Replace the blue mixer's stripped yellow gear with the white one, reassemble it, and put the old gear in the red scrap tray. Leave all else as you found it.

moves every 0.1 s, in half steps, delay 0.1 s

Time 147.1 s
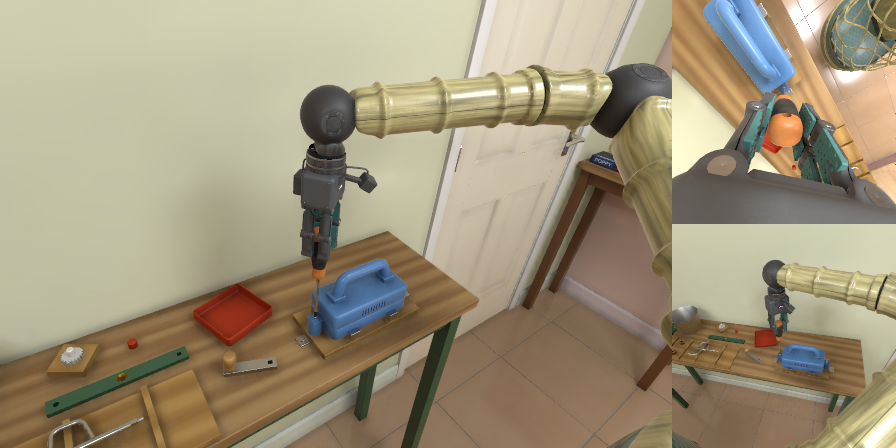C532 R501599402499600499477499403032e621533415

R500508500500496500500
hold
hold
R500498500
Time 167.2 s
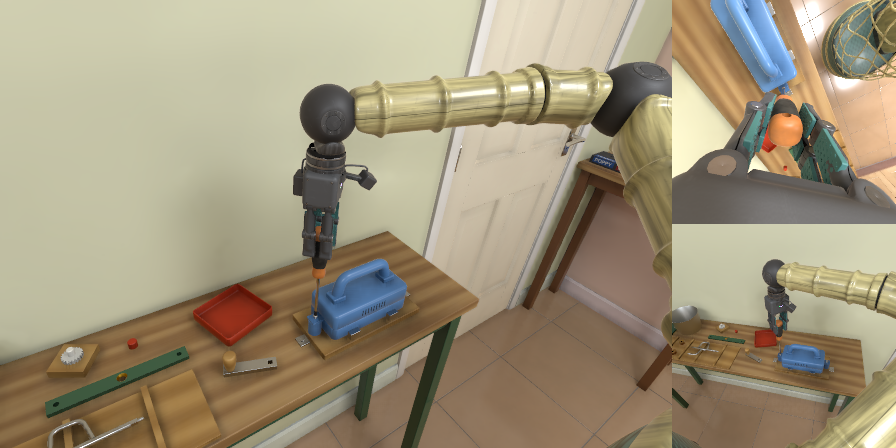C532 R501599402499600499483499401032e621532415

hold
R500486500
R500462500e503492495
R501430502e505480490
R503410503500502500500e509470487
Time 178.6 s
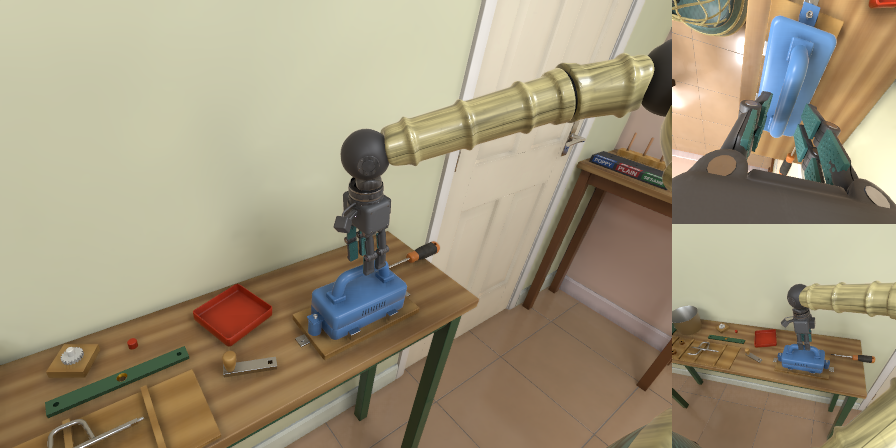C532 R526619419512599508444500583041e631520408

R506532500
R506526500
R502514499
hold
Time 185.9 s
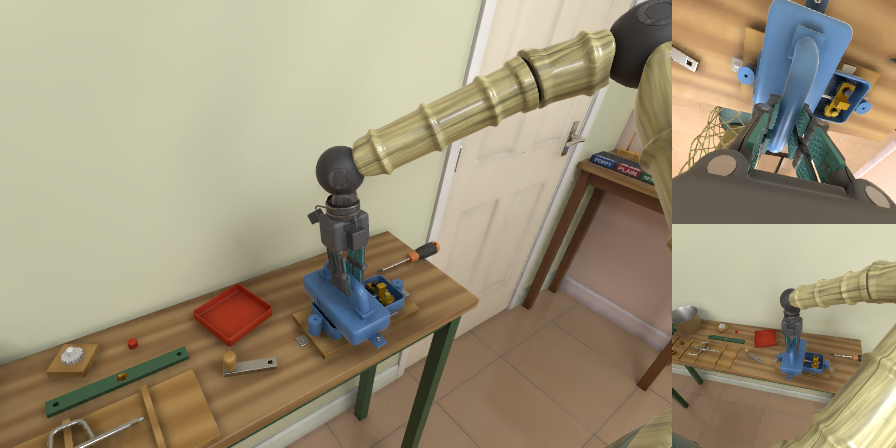C532 R516626409514599491582493557022e612510405

hold
hold
hold
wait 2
R496480501
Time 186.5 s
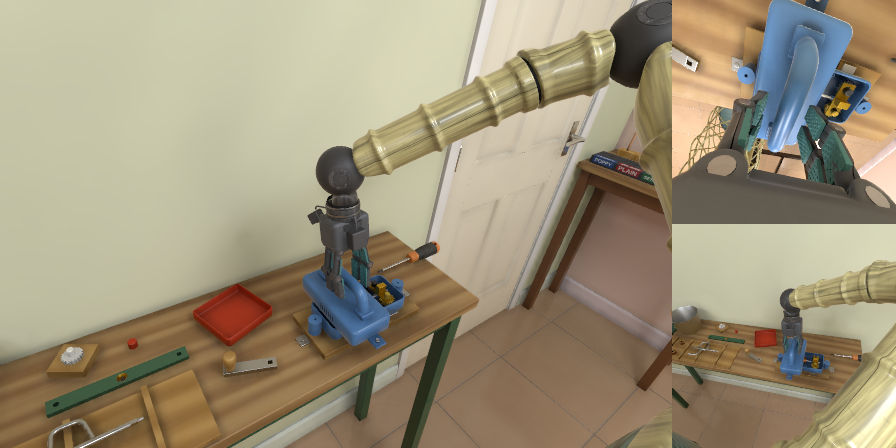C532 R516626409514599491582493557050e612510405

R495460504500498500500
R498448509501486502500
R506450515499472502500e530498495
R519472522499450504500e543516506
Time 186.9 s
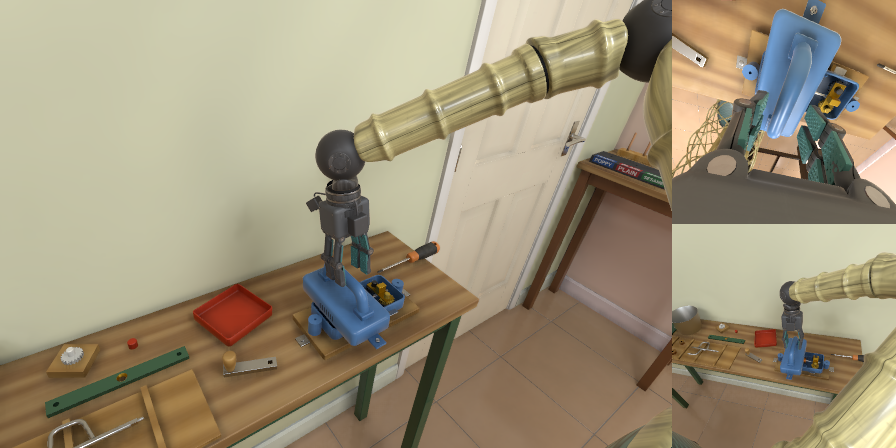C532 R516617410514599492578494562050e614508403

R533498528498432507500e555532511
R540508530498424509500e562538511
R540508528498422509500e565540510
R537506527498422509500e562540507
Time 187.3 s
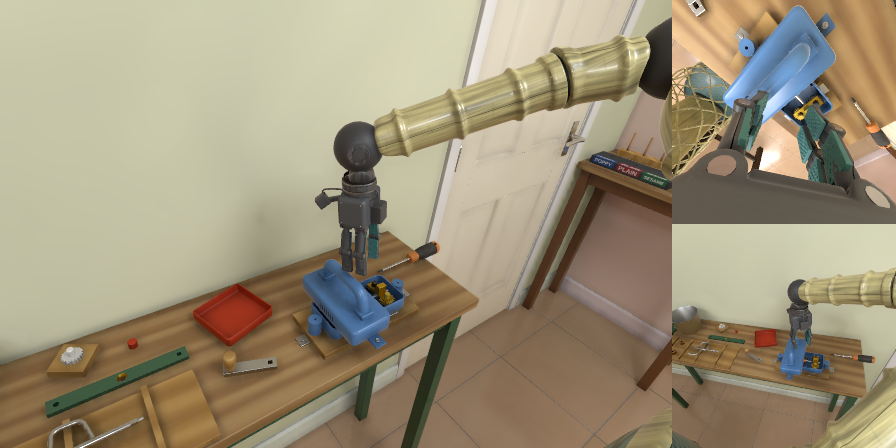C532 R523616416511599497538498592050e626513405

R537506527498422507500e564544506
R538506529498422507500
R538508529498424509482
R535516525498428509500
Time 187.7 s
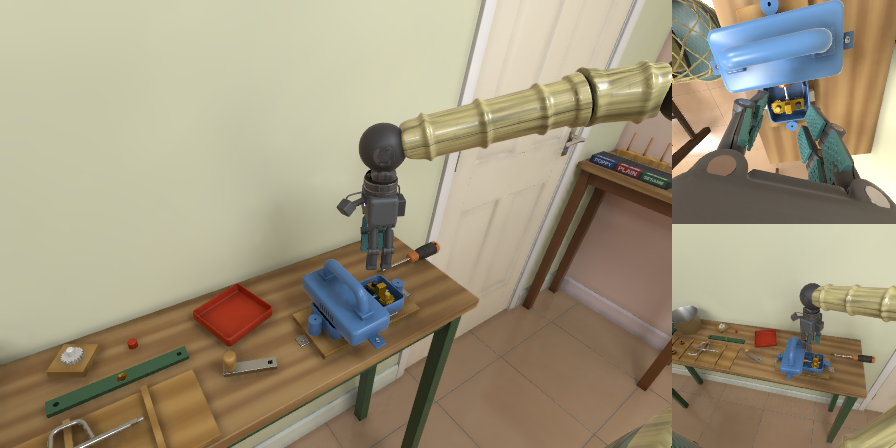C532 R531618423506600501480501598050e640523406

R531528522498434507500e551546502
R519554513499458504500e526544509
R508572506501482502500e501532512
R500564500e489520512
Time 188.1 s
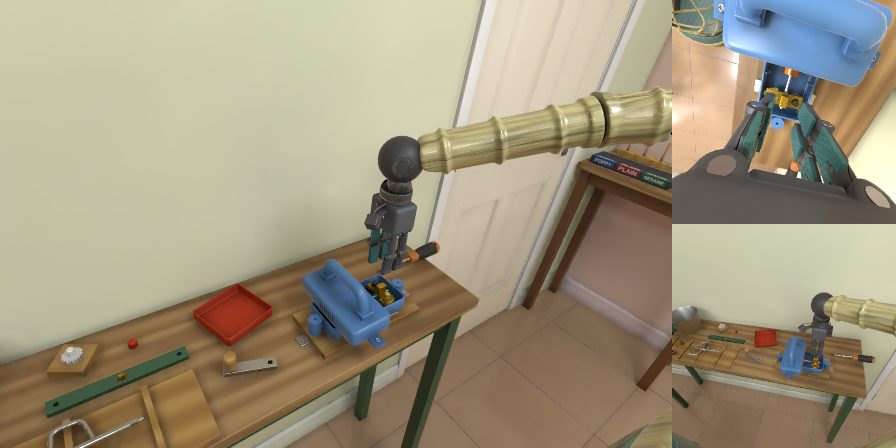C532 R537627427501600501444500583032e649532407

R499542498e492514509
R499520498e497508505
hold
hold
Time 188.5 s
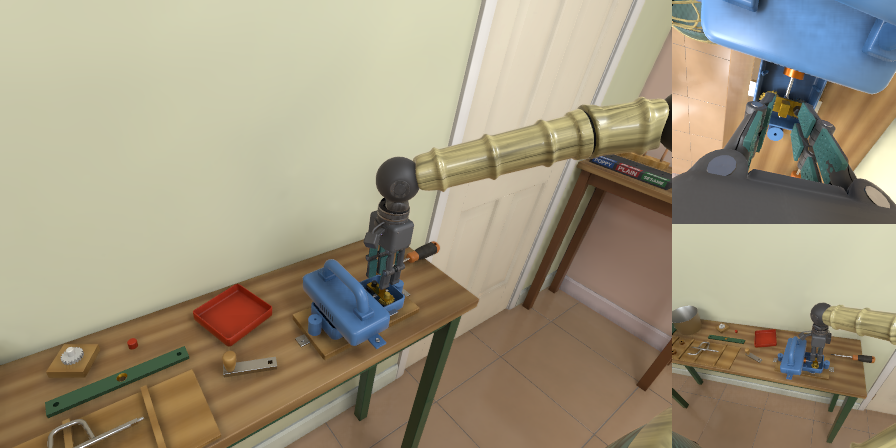C532 R537635427501600501443500582032e648535409

R499498498
R499500498500500500494
R499512498
R499524498
R499528498
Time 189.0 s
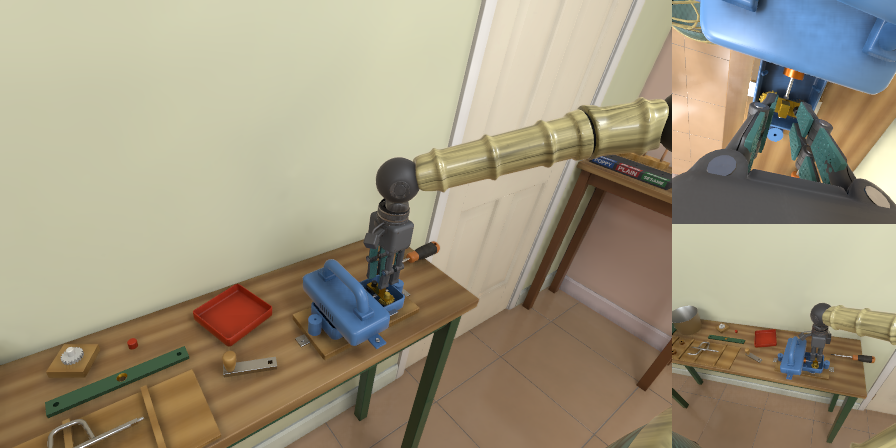C532 R537636426501600501444500583026e648536409

R499526498
R498514499
hold
R499502498500500500482
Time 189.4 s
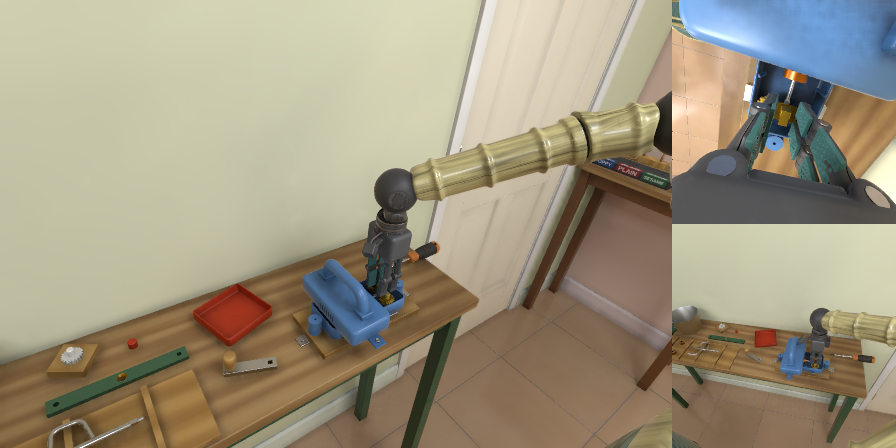C532 R537641426501600501444500583026e646537410

hold
hold
hold
hold
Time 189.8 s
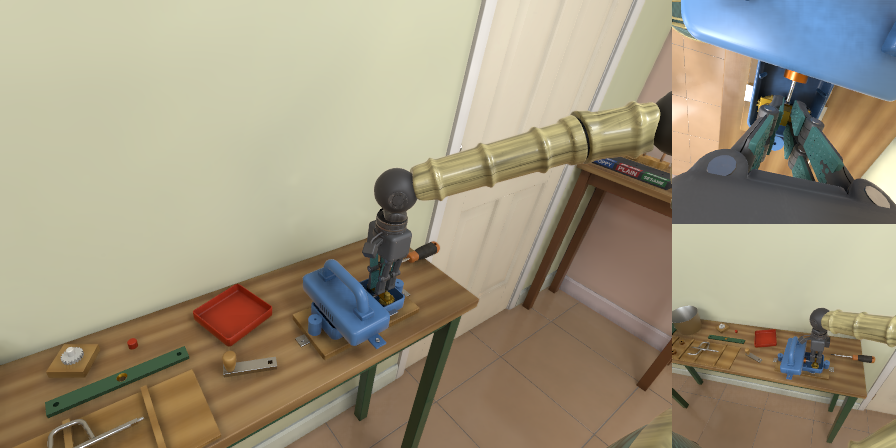C532 R537641426501600501444500583012e646537410

hold
R498490501
R498476501
R500466500e513498494
R504466499e515498494
